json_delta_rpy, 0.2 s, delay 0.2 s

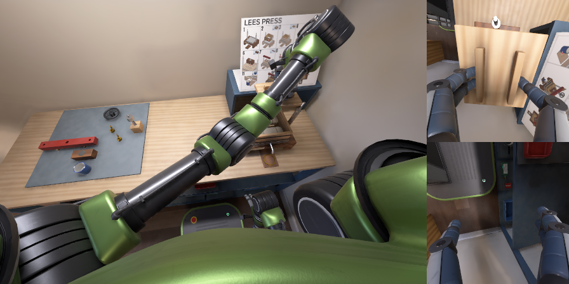R 129 -215 703, 25 1 -97, 97 0 25, 126, tips 0 -75 146, 12 74 147, -12 74 147. L 516 -339 1133, -1 0 -100, 100 0 -1, 64, tips 0 40 145, 12 -41 146, -12 -41 146. Base. Head -9 60. Camera 97 -14 1526, 49 -7 -87, -15 -99 0

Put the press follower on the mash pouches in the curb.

{"left": {"grip": 0.39}, "base": {"forward": 0.1, "left": -0.6, "turn_left": 0.0}}
